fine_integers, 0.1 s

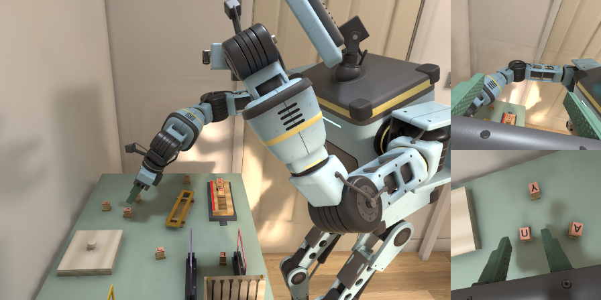R 695 -164 77, 50 -15 -85, -32 -95 -2, 42. L 464 59 530, -25 -94 -22, -97 25 2, 110. Base. Camera 737 743 651, -32 -85 -42, -94 34 4
69516,-16411,7701,29149,-4831,8347,4195,46421,5885,52998,11683,-14841,9091,11000,0,0,0

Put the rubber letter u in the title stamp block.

71121,-16433,5971,28657,-6016,8349,4195,46389,5864,53002,11679,-14839,9094,11000,-3,-7,-1
